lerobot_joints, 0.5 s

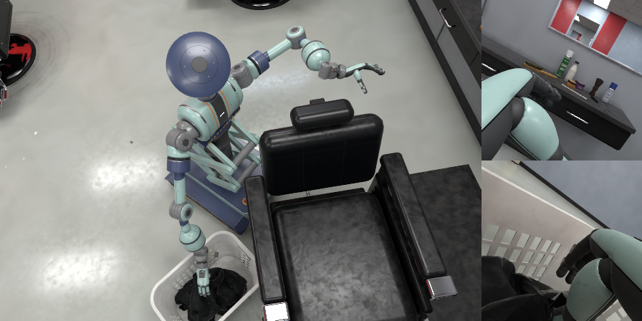R joints 30 43 -106 37 -19 -41 164, 410 -625 221, 23 -27 -93, 60 -71 36, 43, tips 15 17 124, 21 76 126, 4 75 125, -13 75 121. L joints 113 76 -96 113 -155 75 -41, 616 485 971, 92 -3 -39, -13 -96 -23, 96, tips 15 12 123, 21 -106 124, 4 -106 125, -13 -107 122. Torso joints 109. Camera 952 -687 2348, -36 32 -87, 78 62 -10
{"right_j1.pos": 30.2, "right_j2.pos": 42.7, "right_j3.pos": -105.8, "right_j4.pos": 37.1, "right_j5.pos": -18.8, "right_j6.pos": -40.9, "right_j7.pos": 163.6, "right_grip.pos": 45, "right_thumb_x.pos": 15.2, "right_thumb_y.pos": 17.3, "right_thumb_z.pos": 124.4, "right_index_x.pos": 20.6, "right_index_y.pos": 76.1, "right_index_z.pos": 125.5, "right_middle_x.pos": 4.0, "right_middle_y.pos": 75.3, "right_middle_z.pos": 125.4, "right_ring_x.pos": -12.6, "right_ring_y.pos": 75.2, "right_ring_z.pos": 121.4, "left_j1.pos": 112.8, "left_j2.pos": 76.2, "left_j3.pos": -95.7, "left_j4.pos": 112.7, "left_j5.pos": -154.8, "left_j6.pos": 74.9, "left_j7.pos": -41.5, "left_grip.pos": 100, "left_thumb_x.pos": 15.1, "left_thumb_y.pos": 12.0, "left_thumb_z.pos": 123.1, "left_index_x.pos": 21.1, "left_index_y.pos": -105.6, "left_index_z.pos": 124.2, "left_middle_x.pos": 4.0, "left_middle_y.pos": -106.2, "left_middle_z.pos": 125.3, "left_ring_x.pos": -12.6, "left_ring_y.pos": -106.9, "left_ring_z.pos": 121.5, "t1.pos": 108.5}

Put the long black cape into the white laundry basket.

{"right_j1.pos": 35.0, "right_j2.pos": 58.5, "right_j3.pos": -101.7, "right_j4.pos": 64.0, "right_j5.pos": -15.9, "right_j6.pos": -49.6, "right_j7.pos": 151.6, "right_grip.pos": 43, "right_thumb_x.pos": 15.2, "right_thumb_y.pos": 17.7, "right_thumb_z.pos": 124.5, "right_index_x.pos": 20.4, "right_index_y.pos": 75.5, "right_index_z.pos": 125.6, "right_middle_x.pos": 4.1, "right_middle_y.pos": 75.5, "right_middle_z.pos": 125.8, "right_ring_x.pos": -12.5, "right_ring_y.pos": 75.6, "right_ring_z.pos": 121.3, "left_j1.pos": 112.8, "left_j2.pos": 76.3, "left_j3.pos": -95.7, "left_j4.pos": 112.7, "left_j5.pos": -154.8, "left_j6.pos": 74.9, "left_j7.pos": -41.4, "left_grip.pos": 100, "left_thumb_x.pos": 15.0, "left_thumb_y.pos": 12.0, "left_thumb_z.pos": 123.1, "left_index_x.pos": 21.1, "left_index_y.pos": -105.6, "left_index_z.pos": 124.2, "left_middle_x.pos": 4.0, "left_middle_y.pos": -106.2, "left_middle_z.pos": 125.3, "left_ring_x.pos": -12.6, "left_ring_y.pos": -106.9, "left_ring_z.pos": 121.5, "t1.pos": 108.6}
